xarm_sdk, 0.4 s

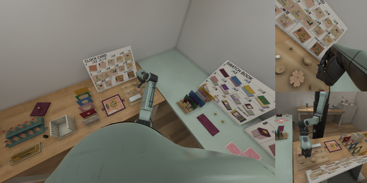R 708 -235 62, 24 -7 -97, 96 18 22, 0, tips 22 42 129, 25 65 131, 8 54 78, -13 50 69. Base. Camera 98 -21 832, 53 -17 -83, -30 -96 0
arm.set_servo_cartesian([707.7, -234.6, 61.6, 167.1, 6.3, 99.4])
arm.set_gripper_position(0)
arm.move_thumb(22.3, 42.0, 128.5)
arm.move_index(24.9, 65.1, 130.8)
arm.move_middle(8.5, 53.7, 77.8)
arm.move_ring(-13.3, 50.3, 69.2)
base.move(0.0, 0.0, 0.0)

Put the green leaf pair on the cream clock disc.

arm.set_servo_cartesian([666.4, -179.0, 70.2, 151.2, 12.2, 96.3])
arm.move_thumb(22.9, 46.1, 126.5)
arm.move_index(25.6, 62.1, 129.4)
arm.move_middle(8.4, 53.5, 78.1)
arm.move_ring(-13.3, 50.0, 69.7)
